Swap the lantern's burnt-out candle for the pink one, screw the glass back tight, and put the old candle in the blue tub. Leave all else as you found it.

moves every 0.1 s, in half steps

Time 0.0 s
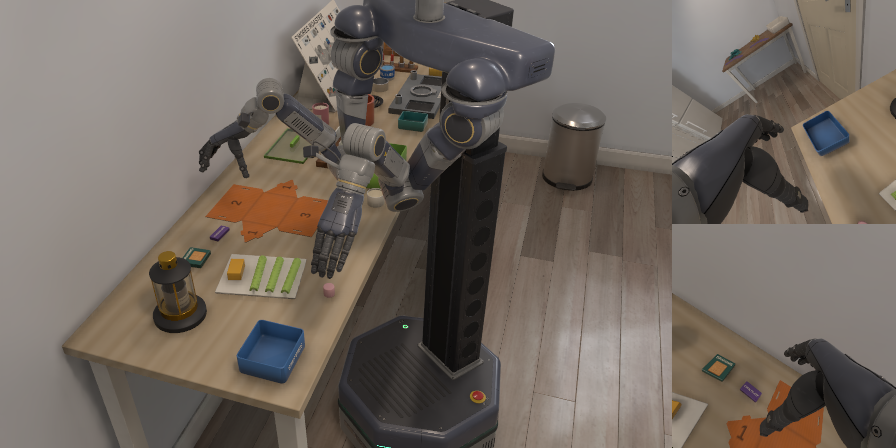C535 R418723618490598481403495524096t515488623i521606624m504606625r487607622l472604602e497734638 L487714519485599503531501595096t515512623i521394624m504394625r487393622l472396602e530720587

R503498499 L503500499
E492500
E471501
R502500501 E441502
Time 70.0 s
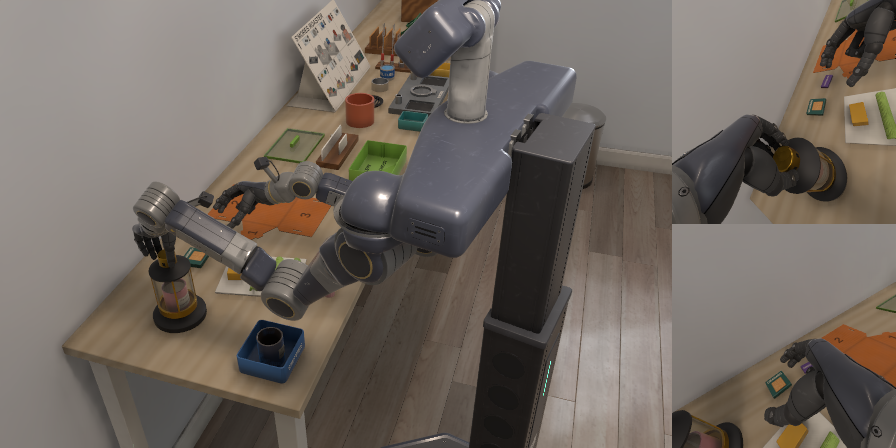C535 R423733581428561466457500590072t514503624i524590626m506591626r490540566l479539560e543731558 L398727536500600499537499407035t515478624i521428626m504429626r488436622l473435609e469712489

L502500499500606500500t501479495i500511497m501506498
L502498499502602499500t502472492i500513497m501507498
L503498501502592499500t501486497i500506499m500503499
L503498501503576501500t500501500i499499500m499500500
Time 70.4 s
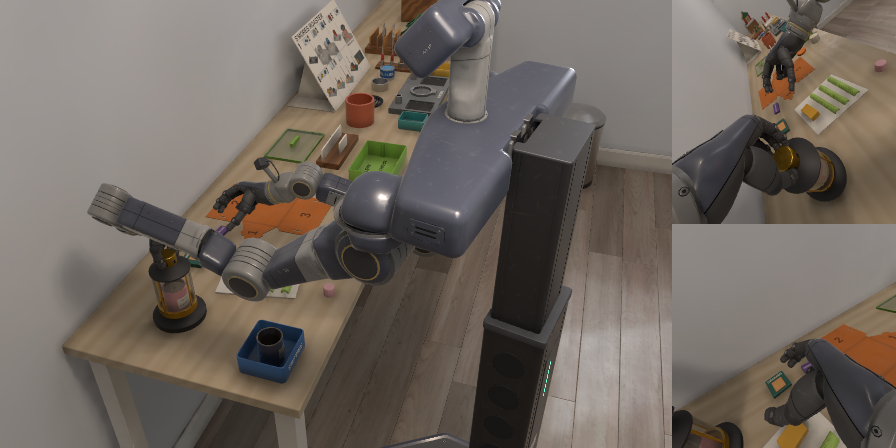C535 R423733580428561466457500590072t514503624i524590626m506591626r490540566l479539560e543731558 L398727535500600499463500407032t515477624i522430626m504429625r488436622l473434609e453696487

Lt500503500i499498500m500498500r500498500l500499500
L504498502501484502500t499503500i499497500m500497500r500497500l500497500
L504500502498440501500t499503500i500496500m500496500r500495500l500495500
L504500500500414500500t499504500i500494500m500495500r500490500l500490500e562580510
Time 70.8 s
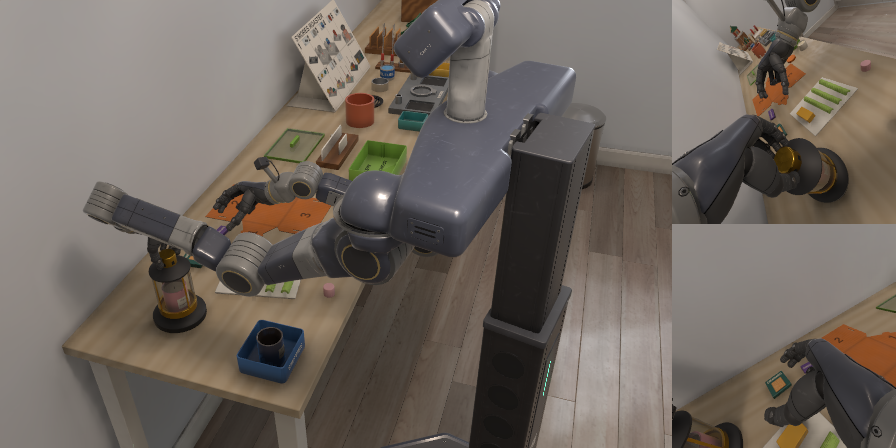C535 R423733581428561466457500590072t514503624i524590626m506591626r490540566l479539560e543731558 L398727536500600500467500406040t515482625i521426626m503426626r488433622l473431609e454697487

L503498498500402500500i500496500r500489500l500490500
L503500498500394500500t500501500l500493500
L503498501500392500500
L502498499500390500500
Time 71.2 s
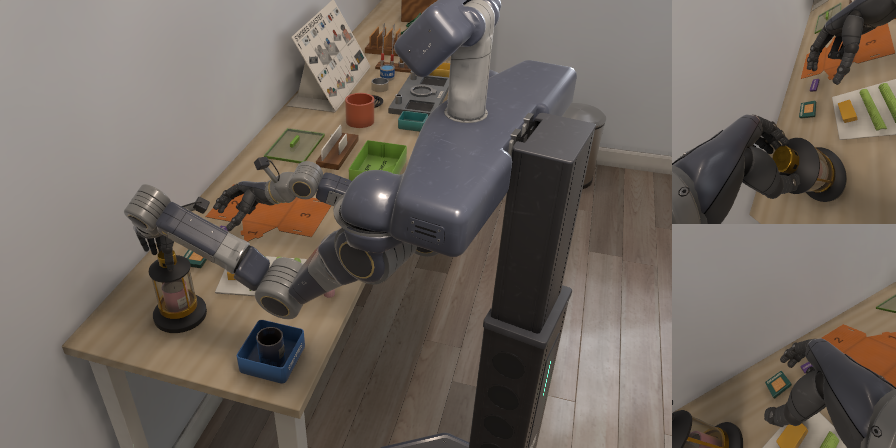C535 R423733581428561466457500590072t514503624i524590626m506591626r490540566l479539560e543730558 L399728536500600500543500410047t515484625i521422626m503423626r488422622l473421609e470713489

L500498500500390500500l500499500
L501498502498390501500
L503498501498390501500
L503496501498390501500
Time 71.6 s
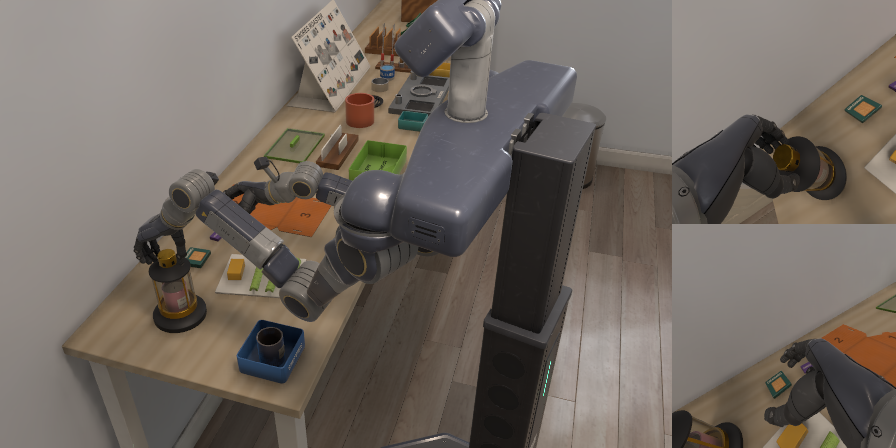C535 R423733581428561466457500590072t514503624i524590626m506591626r490540566l479539560e543730558 L399728536500600500596500471046t515484625i521422626m503423626r488422622l473420609e480716493

L501496502498390501500
L500498500498390501500
L502498499500392500500
L502498499500396500500
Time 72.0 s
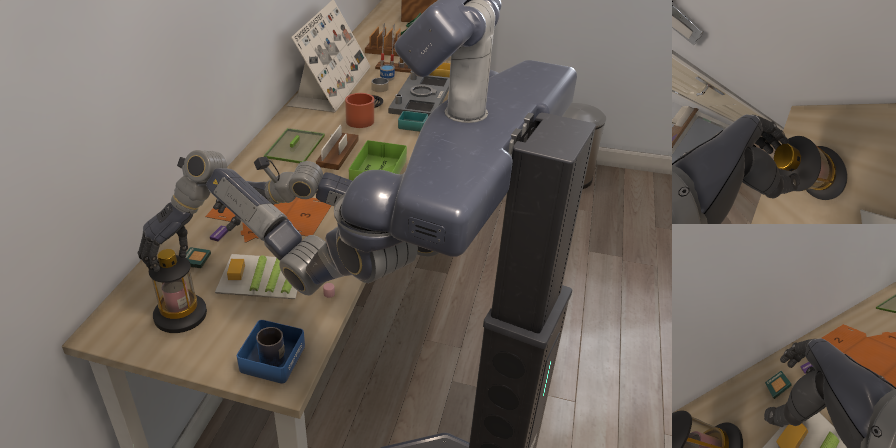C535 R423733581428561466457500590072t514503624i524590626m506591626r490540566l479539560e543730558 L398727536500600501586500550046t515484625i521422626m503423626r488422622l473420609e479707503

L502496499498402501500t500495500i500506500m501506500r500505500l500505500
L501496497498418501500
L501496497500438500500t500495500i500506500m500506500r500506500l500505500
L503498498500466500500t500495500i500500499m500505500r500506500l500505500
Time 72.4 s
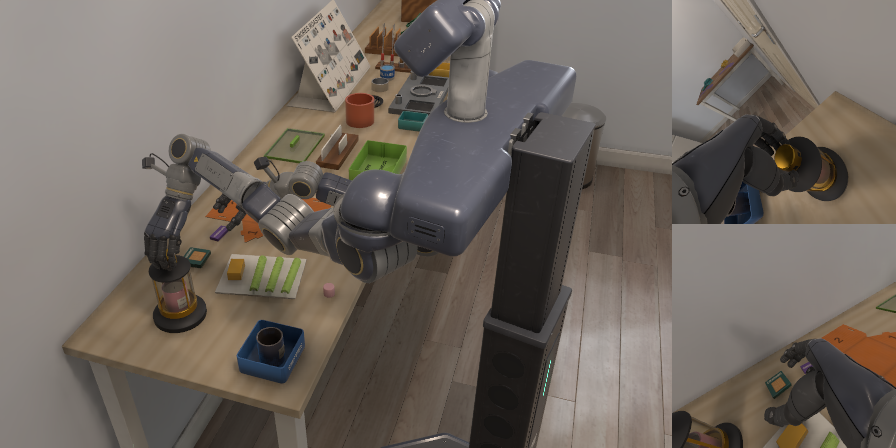C535 R423733581428561466457500590072t514503624i524590626m506591626r490540566l479539560e543730558 L398727536500600500541500591037t515479625i521427626m504428626r488427622l472425609e469688511

Lt500495500m500501500
Lt500493499i500507499m500503499r500506500l500506500
Lt502479494i500516497m500507497
Lt503466487i499522495m500512496
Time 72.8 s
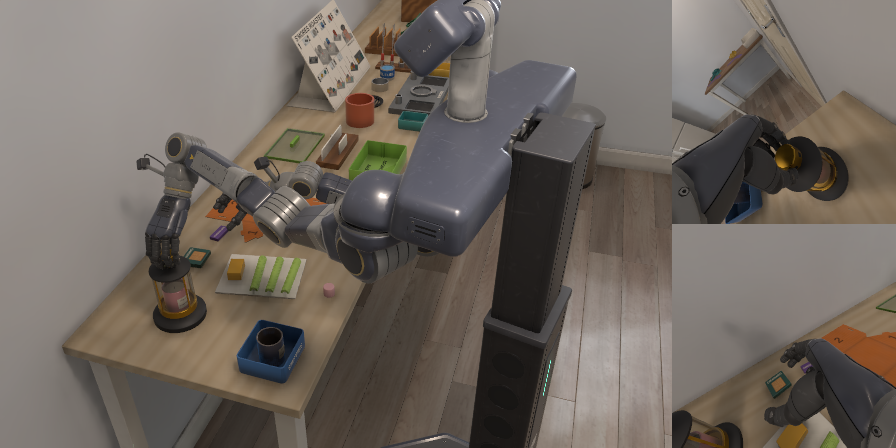C535 R423733581428561466457500590072t514503624i524590626m506591626r490540566l479539560e543730558 L398727536500600500537501593033t516476625i521427625m504429626r488434622l472432609e468686511

Lt503468488
L503498498500516500500t503463484i499525493m501513496
L502498496502540499500t504462483i499526492
L502500496502566499500t504460482i499529491m501516495r500502500l500503500
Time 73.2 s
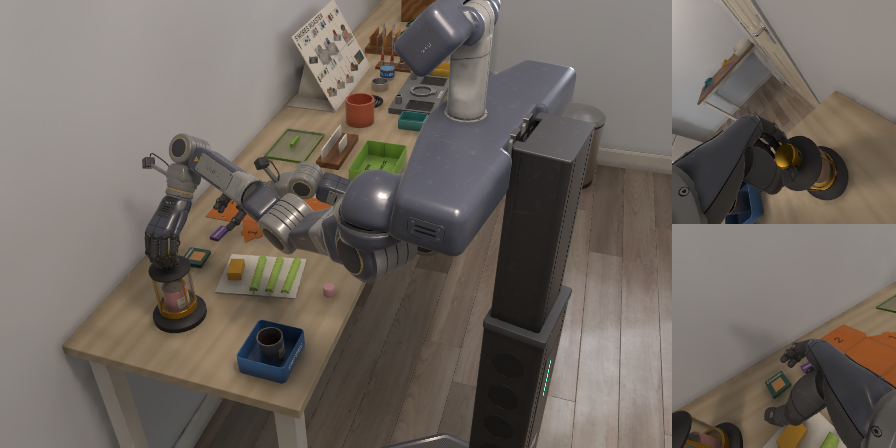C535 R423733581428561466457500590072t514503624i524590626m506591626r490540566l479539560e543730558 L398727536500600500550500587031t516474624i522427626m504429626r488435622l472433609e472692510

L501500497500584500500t504460481e549586473
L502500499500596500500t504462483i498528491
L502500499500604500500t504464485i497526492m501515495
L502500499500608500500t504466486i497525493m501514495
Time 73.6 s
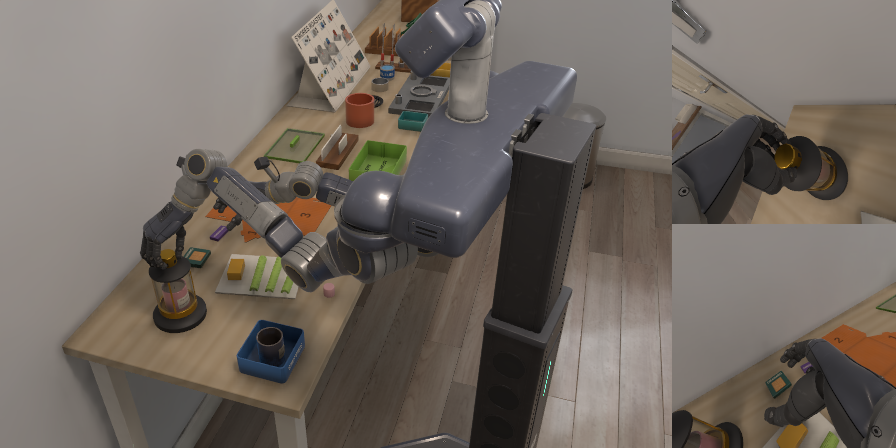C535 R423733580428561466457500590072t514503624i524590626m506591626r490540566l479539560e543731558 L398727536500600500594500534031t514474624i522428626m504429626r488437622l472435609e481710502

L503500501502610499500t504468487i498524493
L503500501500610500500t502480494i499515497m500508498
L503500501500610500500t500496500i501502500m500502500
L504500502499610498500t501500500i501499500m500499500r500499500l500499500
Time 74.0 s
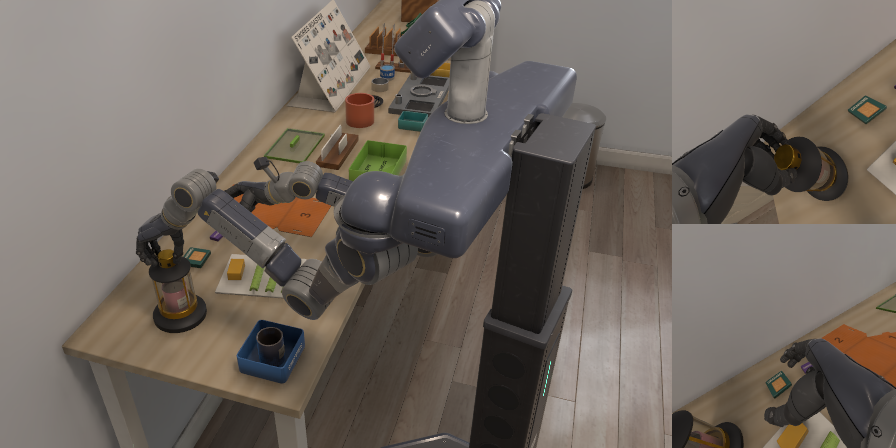C535 R423733580428561466457500590072t514503624i524590626m506591626r490540566l479539560e543731558 L398727535499600500589500454033t514476624i521428626m503429626r488437622l472435609e480717493

L504502502499610498500t501499500
L504502502502612499500
L503498501502610499500t501494499i499504499m501503499r500499500l500498500
L502498499500608500500t500486498i499507499m500505499
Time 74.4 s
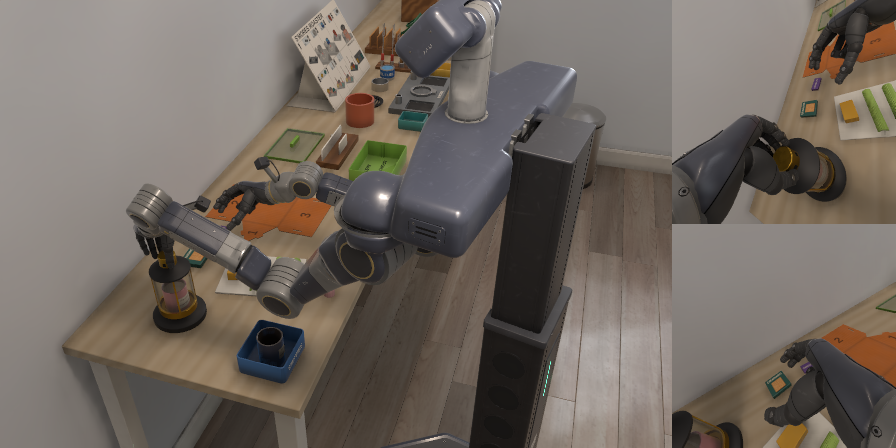C535 R423733581428561466457500590072t514503624i524590626m506591626r490540566l479539560e543731558 L399728536500600499526499403035t516478625i522428626m504428626r488436622l472434609e467710489

L500500500500606500500t501479495i499510498m500506498
L500498500502598499500t501483496i500507499m500505499
L501498502502582499500t499496499i500501500m500501500
L502498503502558499500t498502500i500498500m500498500r500499500
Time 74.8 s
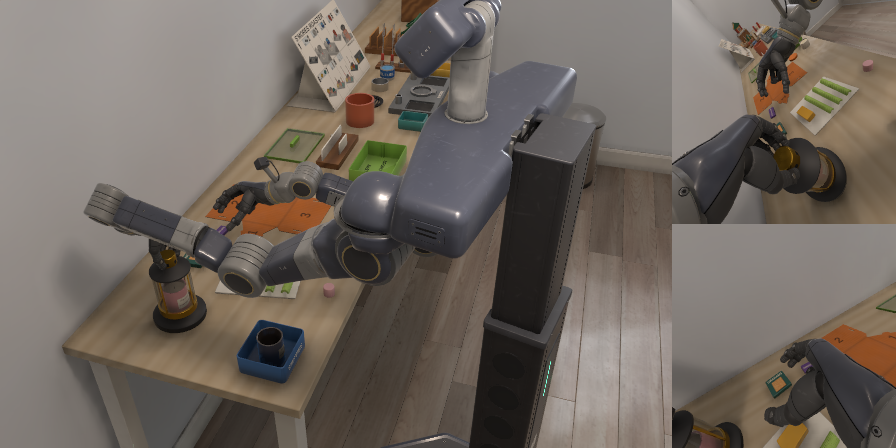C535 R423733580428561466457500590072t514503624i524590626m506591626r490540566l479539560e543731558 L398728535500600500462500407033t517477625i521429626m504429626r488435622l472433609e452693487

L504498502501506502500t498503500i500497500m500497500r500498500l500498500
L504498502499456503500t498503500i500496500m500495500r500496500l500496500
L505500501500424500500t499505500i500495500m500495500r500494500l500494500e556576509
L504498500500406500500t500505500r500489500l500489500
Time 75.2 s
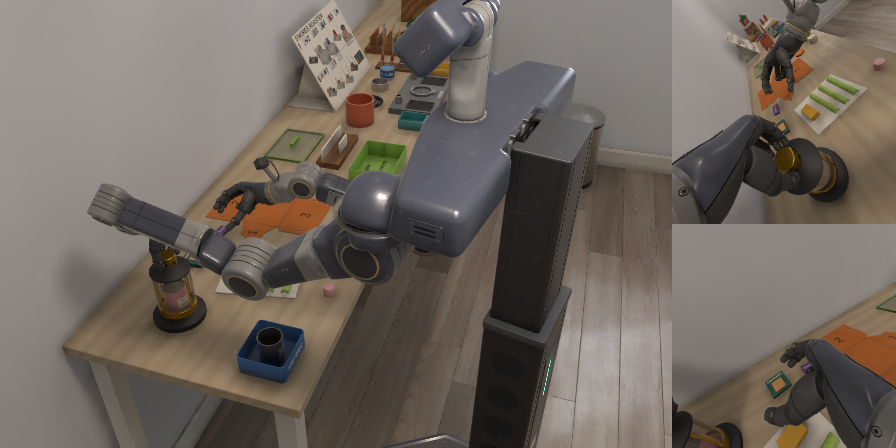C535 R423733581428561466457500590072t514503624i524590626m506591626r490540566l479539560e543730558 L398728536500600500477500403043t515482625i522425626m504424626r488431622l472429609e457700488

L503500498500398500500t500503500
L502498499500394500500t500500499
L502498499500390500500
L503498501500390500500
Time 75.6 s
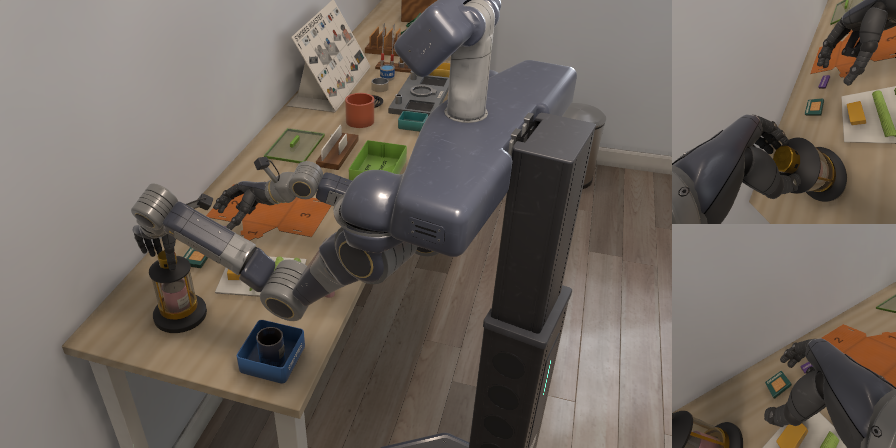C535 R423733581428561466457500590072t514503624i524590626m506591626r490540566l479539560e543730558 L398728536500600500554500416047t515484624i521423626m504422626r488422622l472420609e473714489

L503498501500390500500e552518525
L501496502498390501500
L501496502498390501500
L501498502498390501500
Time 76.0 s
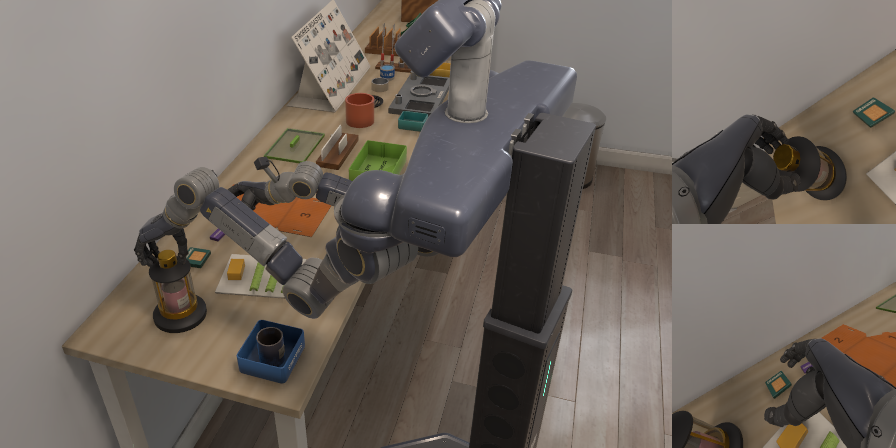C535 R423733581428561466457500590072t514503624i524590626m506591626r490540566l479539560e543730558 L399728536500600500596500473047t516484624i521423626m504422626r488422622l472420609e482716495

L500498500500390500500
L502496499500390500500
L502496499498394501500
L502498499498398501500t499498500i500502500m500503499r500502500l500501500
